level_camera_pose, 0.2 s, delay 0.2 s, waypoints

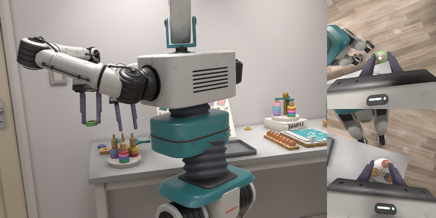R -175 336 1378, 11 94 -32, -94 0 -33, 56. L -289 255 1187, 0 94 -34, -100 0 -1, 45. Base. Camera 509, -1 19 98, 100 5 0
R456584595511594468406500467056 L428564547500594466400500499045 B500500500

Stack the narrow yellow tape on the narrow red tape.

R478581607519594472417500444061 L430561552500594466400500499030
